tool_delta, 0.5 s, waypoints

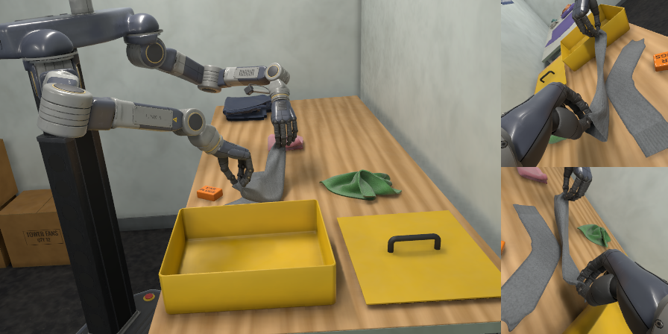R -77 506 1156, 6 100 4, 84 -7 53, 0, tips 17 41 123, 22 56 126, 4 54 124, -13 50 122, -28 52 109. L 57 506 1435, 0 100 -7, -4 7 100, 0, tips 16 -43 122, 21 -56 125, 5 -55 124, -12 -52 122, -28 -54 109. Base. Camera 639, -3 38 93, 100 8 0

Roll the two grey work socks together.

R523485529500500500501t501513495i499490496m500498499r500500500l500500500 L523514529t501490496i499508497m500501499r500499500l500500500 B500500500
